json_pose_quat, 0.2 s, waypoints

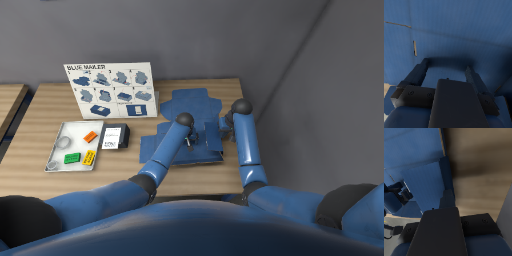R 479 -161 97, 0 19 -98, 5 -98 -19, 0. L 479 16 15, 1 0 -100, 4 -100 0, 93. Base. Head -2 61. Camera 88 0 877, 49 -2 -87, -3 -100 0
{"right": {"position": [0.479, -0.161, 0.097], "rotation": [0.096, -0.995, -0.026, -0.001], "gripper": 0.000}, "left": {"position": [0.479, 0.016, 0.015], "rotation": [0.000, 1.000, 0.021, 0.006], "gripper": 0.093}, "base": [0.000, 0.000, 0.000], "head": [-0.033, 1.068]}

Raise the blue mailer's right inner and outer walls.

{"right": {"position": [0.484, -0.195, 0.086], "rotation": [0.085, -0.996, -0.025, 0.003]}, "left": {"position": [0.476, 0.017, 0.001], "rotation": [-0.002, 1.000, 0.018, 0.001], "gripper": 0.094}, "base": [0.000, 0.000, 0.001], "head": [-0.034, 1.068]}
